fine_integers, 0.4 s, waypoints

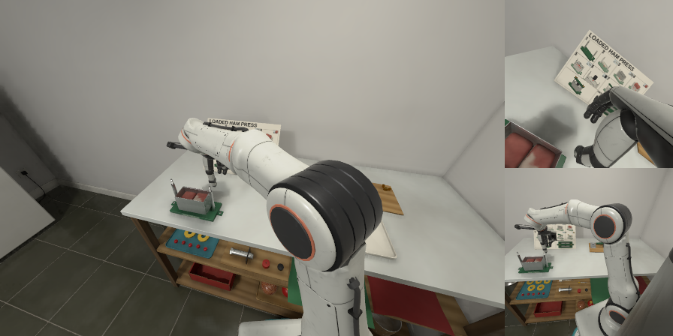R 637 274 143, 0 0 -100, 96 -29 0, 64, tips 21 23 176, 34 109 178, 9 109 178, -14 57 94, -31 56 85. Base. Camera 29 153 625, 81 -4 -59, -5 -100 0
63693,27352,14313,-25222,-18646,8,6437,2138,2322,17638,3388,10860,17795,923,10918,17773,-1415,5681,9355,-3057,5555,8476,0,0,0

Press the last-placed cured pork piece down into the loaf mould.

63351,29994,13604,-25233,-18648,15,6468,2155,2335,17613,3383,10854,17792,922,10994,17778,-1384,5630,9327,-3028,5559,8490,22,11,2
